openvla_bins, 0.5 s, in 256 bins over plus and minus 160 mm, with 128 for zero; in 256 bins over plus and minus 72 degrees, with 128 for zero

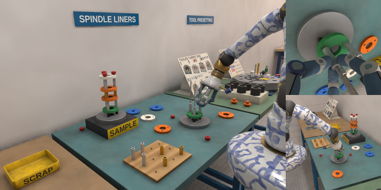R 294 44 1069, -44 88 16, -87 -38 -30, 10, tips 0 -11 146, 12 7 148, -12 7 146. Base. Camera 1289, -4 -96 -29

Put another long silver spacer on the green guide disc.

128 130 129 128 128 128 0 128 126 129 130 130 129 126 130 129 128 128 128
